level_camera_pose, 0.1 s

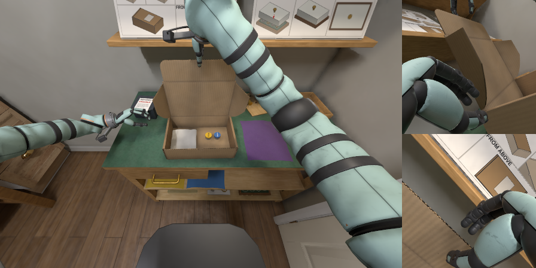R -5 186 453, -1 96 27, -2 -27 96, 34, tips 13 16 104, 18 62 106, 4 62 105. L -233 419 396, 80 59 8, -51 75 -41, 18, tips 12 -24 104, 18 -55 106, 3 -54 105. Base. Head 0 43. Camera 537, 0 79 62, 100 0 0
R499547363499596527498473596034t500500500i500500500m500500500 L442605349580559508449575459018t500500500i500500500m500500500 B500500500 E500500

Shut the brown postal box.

R499548364500597525498475597032 L439600351583555503454572448026t500504500i500497499m500495500 E499500
